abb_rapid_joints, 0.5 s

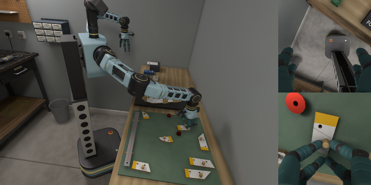R joints 59 74 -71 66 -93 68 91, 479 -576 38, 14 -2 -99, 18 98 0, 10, tips 19 -11 131, 19 15 131, -19 7 131, -19 -7 131. L joints -10 128 32 128 -50 80 -41, 342 227 293, 0 0 -100, 0 -100 0, 112, tips 19 66 131, 19 -66 131, -19 -66 131, -19 66 131. Torso joints 746. Base. Camera -98 -1049 678, 36 76 -54, 91 -40 5
T_ROB_R: MoveAbsJ [58.7,74.2,-71.0,65.6,-92.9,68.3,90.6], vmax, fine, tool0;
T_ROB_R: g_MoveTo 9.8;
T_ROB_R: Set_thumb [18.6,-10.8,131.1];
T_ROB_R: Set_index [18.6,15.3,131.0];
T_ROB_R: Set_middle [-18.6,6.9,130.9];
T_ROB_R: Set_ring [-18.6,-7.0,131.0];
T_ROB_L: MoveAbsJ [-10.0,128.0,31.8,128.4,-49.6,80.0,-40.9], vmax, fine, tool0;
T_ROB_L: g_MoveTo 111.7;
T_ROB_L: Set_thumb [18.6,66.1,131.0];
T_ROB_L: Set_index [18.6,-66.1,131.0];
T_ROB_L: Set_middle [-18.6,-66.1,131.0];
T_ROB_L: Set_ring [-18.6,66.2,131.0];
Set_torso [746.1];
Set_base [0.0,0.0,0.0];

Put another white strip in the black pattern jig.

T_ROB_R: MoveAbsJ [59.6,75.0,-70.5,66.8,-93.2,69.7,91.0], vmax, fine, tool0;
T_ROB_R: g_MoveTo 0.0;
T_ROB_R: Set_thumb [18.6,-6.3,129.5];
T_ROB_R: Set_index [18.6,9.0,129.3];
T_ROB_R: Set_middle [-18.6,3.3,129.2];
T_ROB_R: Set_ring [-18.6,-3.4,129.3];
Set_base [-0.1,-0.1,0.0];
